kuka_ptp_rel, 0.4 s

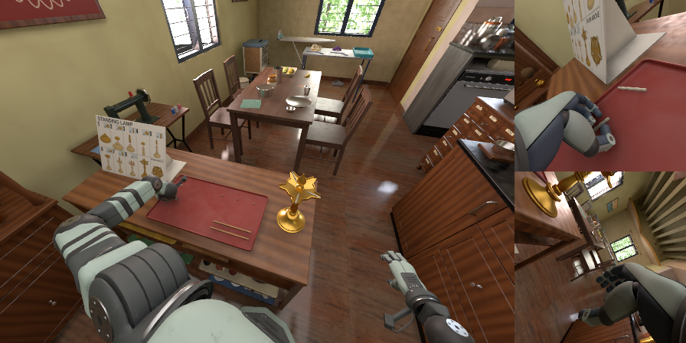R joints 114 55 12 128 -34 38 -107, 466 -218 950, 43 -1 -90, 78 50 37, 52, tips 13 7 104, 18 71 105, 4 71 105, -11 72 102. L joints 148 111 20 84 51 51 -13, 308 664 852, 24 6 -97, 22 -98 0, 8, tips 14 -25 89, 15 -55 91, 5 -36 63, -8 -34 55. Torso joints 814. Base. Head 33 46. Camera 120 44 1548, 58 37 -72, 54 -84 0

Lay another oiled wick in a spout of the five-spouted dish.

R: PTP_REL {A1 0.02, A2 -0.01, A3 0.00, A4 0.05, A5 0.00, A6 0.05, A7 -0.02}
R: GRIP(51.6)
L: PTP_REL {A1 -0.06, A2 -0.01, A3 -0.02, A4 -0.09, A5 -0.15, A6 -0.10, A7 -0.09}
L: GRIP(0.8)
L: SET_thumb({thumb_x -0.1, thumb_y -4.7, thumb_z 0.4})
L: SET_index({index_x 0.7, index_y 6.9, index_z 0.2})
